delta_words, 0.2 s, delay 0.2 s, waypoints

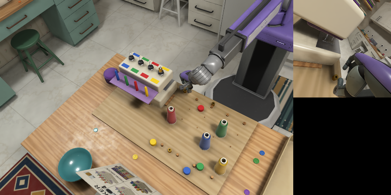R 91 983 747, 0 100 0, -35 0 94, 12, tips 18 26 104, 18 69 105, 6 37 87, -8 31 78, -18 32 70. Base. Camera 1037, -9 81 58, 99 11 0

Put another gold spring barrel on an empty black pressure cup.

R down 3 tipaway 0 open 1t500501500i500500500m500499499r500500499l500500500 B500501500
